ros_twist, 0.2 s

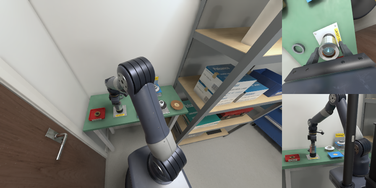R 504 181 91, 0 0 -100, -99 17 0, 65. Base. Camera 18 132 692, 66 -19 -72, -28 -96 0

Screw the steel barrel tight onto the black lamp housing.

twist: {linear: {x: 0.000, y: 0.000, z: 0.000}, angular: {x: 0.02, y: 0.00, z: 1.92}}
gripper: {position: 0.065}
cmd_vel: {linear: {x: 0.000, y: 0.000}, angular: {z: 0.00}}
